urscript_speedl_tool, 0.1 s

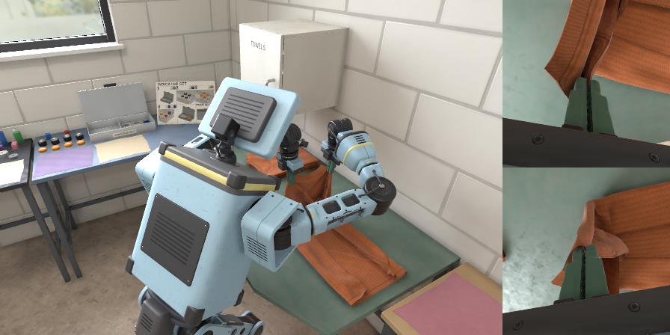R 322 717 1142, -2 98 18, 48 16 -86, 2. L 150 715 1055, 11 99 7, 48 1 -88, 2. Base. Camera 950, -1 52 85, 100 1 0

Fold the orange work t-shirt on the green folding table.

speedl(in_tool([0.008, 0.070, -0.104, 0.13, -0.05, -0.03]), a=5) # right
rq_move(252) # right
speedl(in_tool([0.014, 0.087, -0.090, -0.01, -0.04, -0.01]), a=5) # left
rq_move(254) # left
set_base([0.000, 0.000, 0.00])
